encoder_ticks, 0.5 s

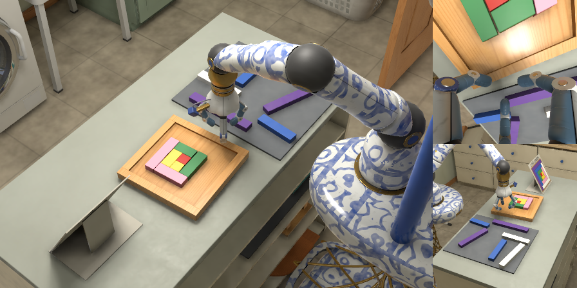R joints -60 43 -58 108 46 55 30, 482 130 67, 0 1 -100, 64 -77 -1, 48, tips 0 -32 133, 27 16 133, -27 16 132. Torso joints 532. Base. Camera -225 1037 1315, 41 -51 -75, -79 -62 -1
1369,2540,1393,3281,2568,2672,2395,48,0,-32,133,27,16,133,-27,16,132,532,0,0,2048

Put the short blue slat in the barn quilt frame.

1353,2494,1244,3516,2634,2605,2596,48,0,-32,133,26,16,133,-28,16,132,533,0,0,2048
